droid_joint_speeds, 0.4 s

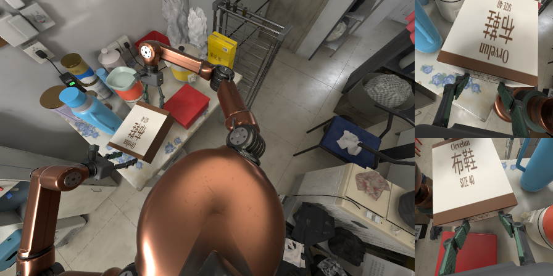R joints 59 55 -36 73 -81 98 -80, 603 -225 206, -13 47 -87, 96 28 0, 80. L joints 51 55 -36 112 -96 80 -16, 498 85 180, 13 -47 -88, -96 -28 0, 80. Torso joints 369. Camera 76 -44 874, 22 -29 -93, -79 -62 0

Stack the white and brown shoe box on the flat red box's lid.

[-0.13, 0.26, 0.13, 0.11, 0.11, 0.02, 0.04, 0.42, 0.27, -0.25, -0.11, -0.19, 0.02, 0.11, -0.03, 0.42, 0.000]
